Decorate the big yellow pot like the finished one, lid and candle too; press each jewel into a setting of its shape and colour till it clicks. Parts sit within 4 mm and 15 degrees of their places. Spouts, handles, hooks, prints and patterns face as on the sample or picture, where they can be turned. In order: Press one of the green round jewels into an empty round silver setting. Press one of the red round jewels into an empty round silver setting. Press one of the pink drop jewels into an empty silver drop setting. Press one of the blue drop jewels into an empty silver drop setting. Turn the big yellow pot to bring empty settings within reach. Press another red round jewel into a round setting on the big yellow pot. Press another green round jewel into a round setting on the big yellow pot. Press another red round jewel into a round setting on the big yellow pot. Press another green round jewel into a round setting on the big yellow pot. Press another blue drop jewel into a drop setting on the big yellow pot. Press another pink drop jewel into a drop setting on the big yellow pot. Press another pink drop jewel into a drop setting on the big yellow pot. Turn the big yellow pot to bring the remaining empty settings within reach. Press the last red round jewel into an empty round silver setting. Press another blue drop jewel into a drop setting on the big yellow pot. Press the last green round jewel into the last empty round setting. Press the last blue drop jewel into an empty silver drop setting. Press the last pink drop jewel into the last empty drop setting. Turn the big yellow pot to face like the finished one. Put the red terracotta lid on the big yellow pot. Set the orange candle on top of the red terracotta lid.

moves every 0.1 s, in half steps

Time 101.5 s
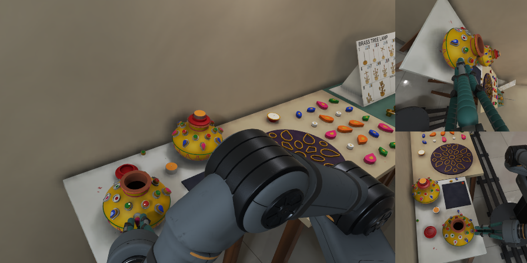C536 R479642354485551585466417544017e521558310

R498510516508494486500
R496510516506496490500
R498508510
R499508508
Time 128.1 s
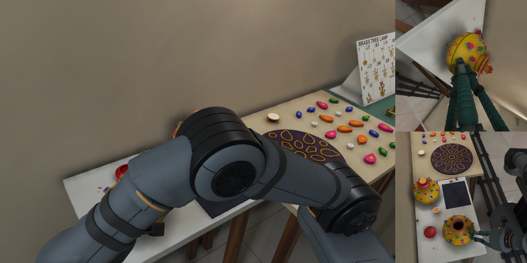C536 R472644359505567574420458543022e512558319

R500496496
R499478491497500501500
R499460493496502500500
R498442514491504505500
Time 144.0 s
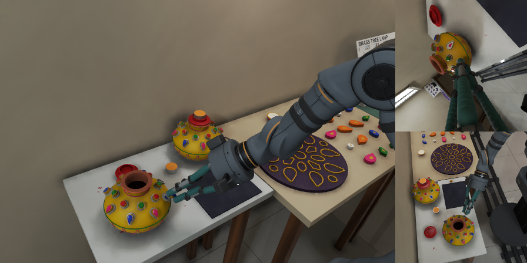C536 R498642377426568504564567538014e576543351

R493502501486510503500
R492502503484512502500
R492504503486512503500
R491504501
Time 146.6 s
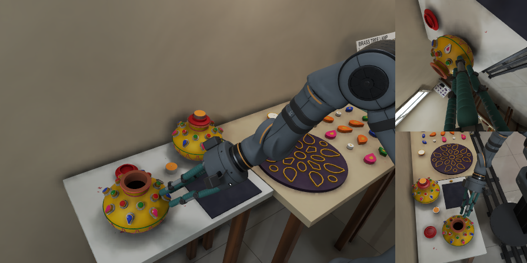C536 R495643378426567503565572524029e573545355

R547486521497506490500
R567494538493512480500
R572502551490516472500
R573510560491516468500
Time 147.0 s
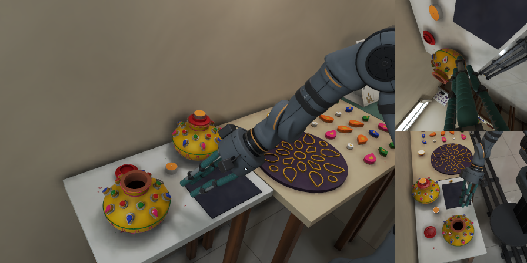C536 R509642387437578505577562514029e578538356

R574514562492518467500
R572516562492518467500
R572516562492518467500
R572518562490518466500
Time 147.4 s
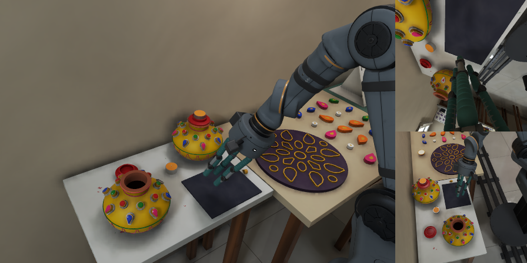C536 R523645399455589506589545502029e577533363

R570520561490518466500
R571522563492518467500
R573524564493520465500
R573526564493520465500
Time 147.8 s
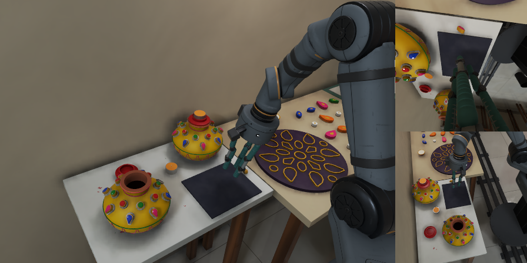C536 R540650414481598504597519486029e571534372

R567528559492518467500
R559530552492514471500
R544530540496510479500
R531530525499506487500
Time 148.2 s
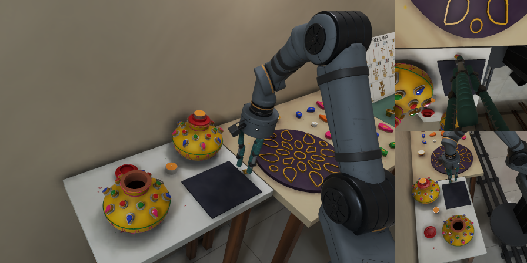C536 R552656424498600499597501476029e567541383

R516522513
R507510505
hold
R498500499
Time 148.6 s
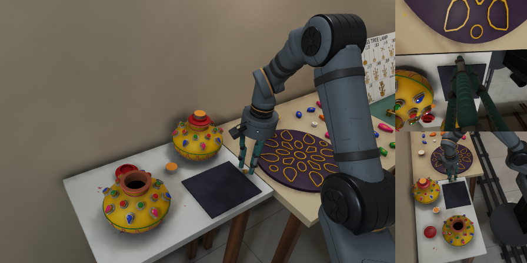C536 R553658425500600500597500476029e566543385

hold
hold
R497512503500498500500
R495522507500496500500
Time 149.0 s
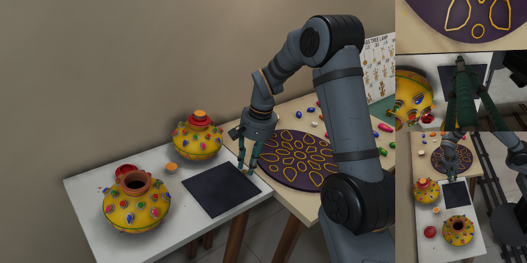C536 R552660425500600500597500477029e566543386

R496522505
R497516501502498501500
hold
hold
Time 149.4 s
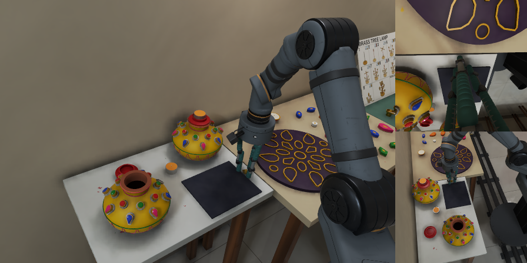C536 R552663425500600500598500478029e565545387

hold
R502500501500500500481
hold
R502502501
hold
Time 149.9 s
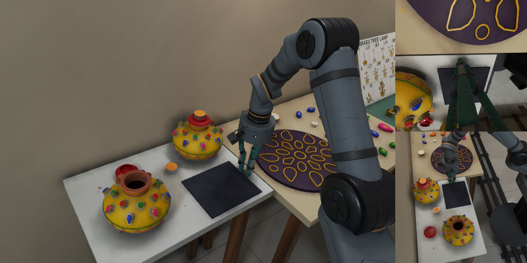C536 R552663425500600500598500478016e565545387

hold
hold
R500496500500500500494
R500490500
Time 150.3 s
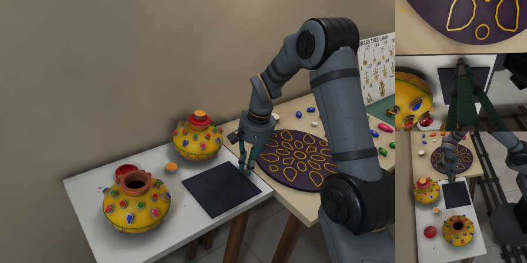C536 R552662426500600500598500478015e565545387

R493486495
R484486487
R473492481
R467498476
